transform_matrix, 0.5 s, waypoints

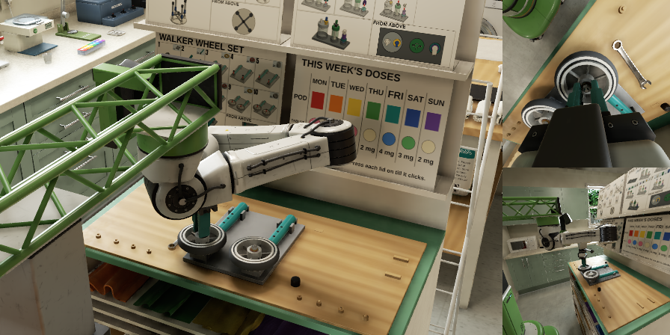R 564 78 101, 0 0 -100, 57 82 0, 20. Base. Camera -693 -661 1059, 80 38 -47, 43 -90 1
matrix: -0.819 0.574 0.000 0.564 0.574 0.819 -0.001 0.078 -0.001 -0.001 -1.000 0.101; gripper: 0.020
base: 0.000 0.000 0.000

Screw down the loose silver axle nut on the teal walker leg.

matrix: -0.870 -0.494 0.002 0.565 -0.494 0.870 -0.001 0.078 -0.001 -0.002 -1.000 0.101
